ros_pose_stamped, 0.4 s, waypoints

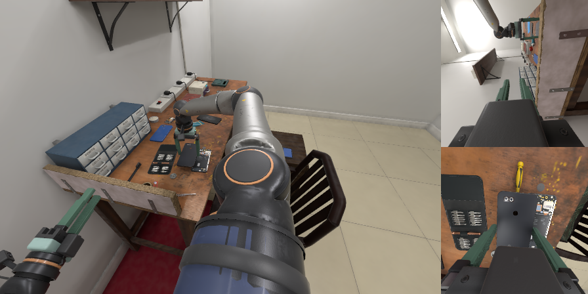R 343 -618 48, 0 0 -100, -99 -14 -1, 78. L 447 -249 201, 17 -98 0, 1 0 -100, 22. Camera 60 -82 591, 18 -74 -65, -97 -24 0
right_pose: {position: {x: 0.3430, y: -0.6184, z: 0.0479}, orientation: {x: -0.755, y: 0.656, z: -0.001, w: 0.003}}
right_gripper: {position: 0.0779}
left_pose: {position: {x: 0.4474, y: -0.2486, z: 0.2009}, orientation: {x: -0.059, y: 0.703, z: -0.706, w: 0.063}}
left_gripper: {position: 0.0218}

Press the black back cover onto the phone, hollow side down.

right_pose: {position: {x: 0.3408, y: -0.6220, z: 0.0419}, orientation: {x: -0.755, y: 0.656, z: -0.002, w: 0.002}}
right_gripper: {position: 0.0680}
left_pose: {position: {x: 0.4475, y: -0.2482, z: 0.2009}, orientation: {x: -0.060, y: 0.702, z: -0.707, w: 0.063}}
